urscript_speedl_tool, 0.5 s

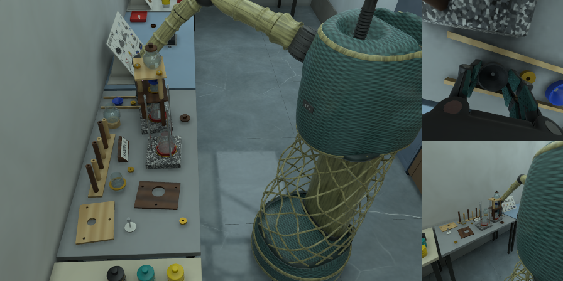R -337 1209 1593, 0 100 -1, -100 0 -6, 54. Base. Camera 1972, 2 69 72, 100 -2 0

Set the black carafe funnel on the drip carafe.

speedl(in_tool([-0.001, 0.000, -0.004, 0.00, 0.00, 0.00]), a=5)
rq_move(156)
set_base([0.000, 0.000, 0.000])
